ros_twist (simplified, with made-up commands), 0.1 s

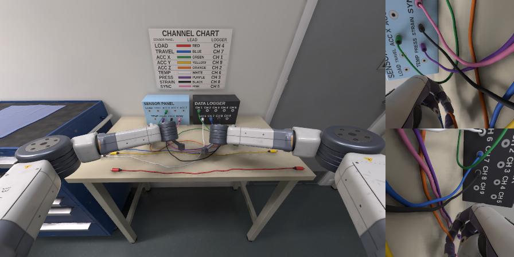R 638 -224 15, 8 -76 -64, 99 10 0, 0, tips 17 38 106, 20 50 107, 6 45 63, -10 43 56, -22 42 51. L 645 230 17, 2 77 -64, -100 2 0, 0, tips 17 -38 106, 20 -51 108, 7 -45 63, -11 -43 56, -22 -41 51. Base. Head 0 34. Camera 139 0 432, 83 0 -55, 0 -100 0

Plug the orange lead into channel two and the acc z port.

right_twist: {linear: {x: 0.000, y: 0.000, z: 0.000}, angular: {x: 0.00, y: 0.00, z: 0.00}}
right_gripper: {position: 0.000}
right_thumb: {thumb_x: 0.000, thumb_y: 0.000, thumb_z: 0.000}
right_index: {index_x: 0.000, index_y: 0.000, index_z: 0.000}
right_middle: {middle_x: 0.000, middle_y: 0.000, middle_z: 0.000}
right_ring: {ring_x: 0.000, ring_y: 0.000, ring_z: 0.000}
right_little: {little_x: 0.000, little_y: 0.000, little_z: 0.000}
left_twist: {linear: {x: 0.000, y: 0.000, z: 0.000}, angular: {x: 0.00, y: 0.00, z: 0.00}}
left_gripper: {position: 0.000}
left_thumb: {thumb_x: 0.000, thumb_y: 0.000, thumb_z: 0.000}
left_index: {index_x: 0.000, index_y: 0.000, index_z: 0.000}
left_middle: {middle_x: 0.000, middle_y: 0.000, middle_z: 0.000}
left_ring: {ring_x: 0.000, ring_y: 0.000, ring_z: 0.000}
left_little: {little_x: 0.000, little_y: 0.000, little_z: 0.000}
cmd_vel: {linear: {x: 0.000, y: 0.000}, angular: {z: 0.00}}
head: {pan: 0.00, tilt: 0.00}
